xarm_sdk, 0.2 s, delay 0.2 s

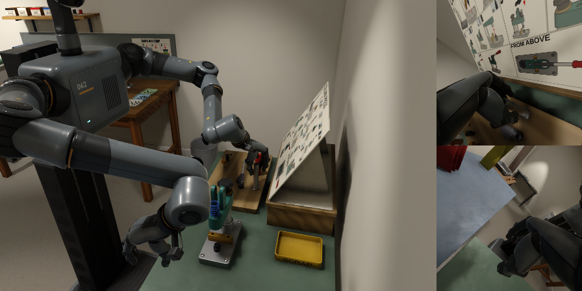R 499 -338 171, -9 11 -99, -98 -18 7, 56, tips 17 10 123, 27 83 125, 6 83 125, -13 40 67. L 591 192 107, 0 0 -100, -49 -87 0, 34, tips 17 -21 123, 26 -72 125, 6 -71 124, -13 -40 66. Base. Camera 865 -737 742, -36 80 -48, 92 39 -4
right.set_servo_cartesian([498.9, -338.4, 171.4, 176.0, 7.4, -80.4])
right.set_gripper_position(494)
right.move_thumb(16.7, 10.5, 123.5)
right.move_index(26.8, 82.5, 124.8)
right.move_middle(5.6, 82.9, 124.7)
right.move_ring(-13.1, 40.3, 66.6)
left.set_servo_cartesian([591.3, 191.8, 107.1, 179.9, 0.0, -29.6])
left.set_gripper_position(301)
left.move_thumb(16.7, -21.3, 123.4)
left.move_index(25.8, -72.2, 124.8)
left.move_middle(5.6, -71.5, 124.5)
left.move_ring(-13.1, -40.0, 66.3)
base.move(0.0, 0.0, 0.0)

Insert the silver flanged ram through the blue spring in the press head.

right.set_servo_cartesian([498.8, -338.5, 171.5, 176.0, 7.4, -80.4])
right.set_gripper_position(498)
right.move_thumb(16.8, 10.2, 123.5)
right.move_index(26.5, 82.8, 124.8)
right.move_middle(5.6, 83.4, 124.7)
right.move_ring(-13.2, 40.3, 66.7)
left.set_servo_cartesian([591.3, 191.8, 93.4, 180.0, -0.2, -29.7])
left.set_gripper_position(180)
left.move_thumb(16.8, -28.1, 123.4)
left.move_index(24.5, -63.9, 124.8)
left.move_middle(5.6, -63.2, 124.5)
left.move_ring(-13.2, -40.0, 66.4)
